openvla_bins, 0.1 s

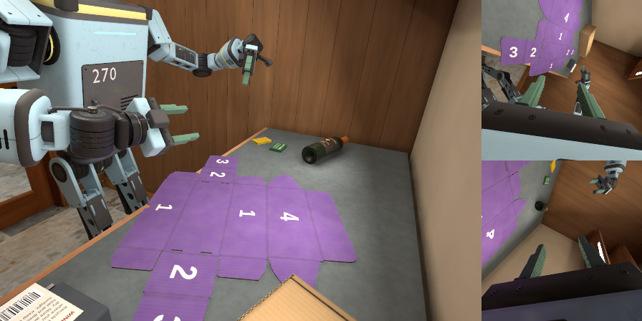R -124 -86 634, 64 -18 74, -41 -90 13, 60. L 22 -331 1067, -15 80 -58, 11 -57 -82, 60. Base. Camera 450, 3 -91 -41

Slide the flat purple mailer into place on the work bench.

129 131 126 143 140 152 128 128 136 120 133 128 142 128 128 128 128
